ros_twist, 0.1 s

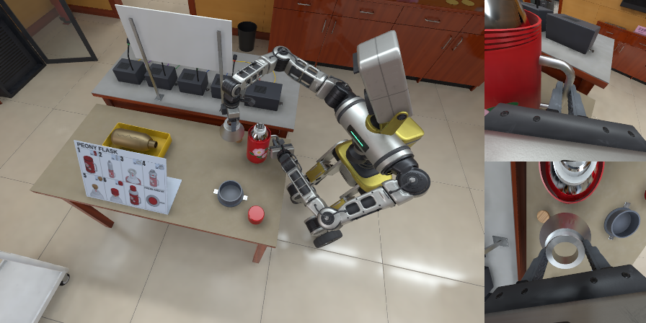R 488 -348 259, 1 -1 -100, 15 99 -1, 66. L 271 -278 110, -17 -92 -34, -98 18 0, 12. Base. Camera 724 345 1089, -21 -49 -85, -93 36 2

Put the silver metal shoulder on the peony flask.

right_twist: {linear: {x: -0.058, y: 0.033, z: 0.215}, angular: {x: -0.01, y: 0.03, z: 0.68}}
right_gripper: {position: 0.050}
left_twist: {linear: {x: 0.000, y: 0.000, z: 0.000}, angular: {x: 0.00, y: 0.00, z: 0.00}}
left_gripper: {position: 0.000}
cmd_vel: {linear: {x: 0.000, y: 0.000}, angular: {z: 0.00}}
